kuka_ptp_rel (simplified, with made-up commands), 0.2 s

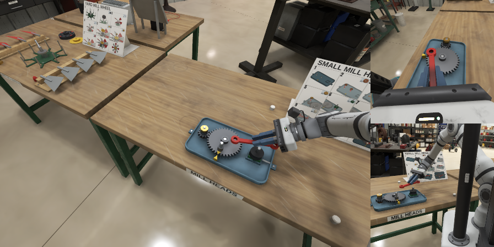R joints -39 41 94 54 76 44, 359 470 124, -67 46 -57, 57 82 0, 15. Torso joints 500. Base. Head 65 49. Camera -43 221 669, 28 60 -75, 91 -42 0

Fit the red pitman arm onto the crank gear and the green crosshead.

PTP_REL {A1 -0.33, A2 -0.04, A3 0.26, A4 0.24, A5 -0.31, A6 -0.05}
GRIP(6.9)
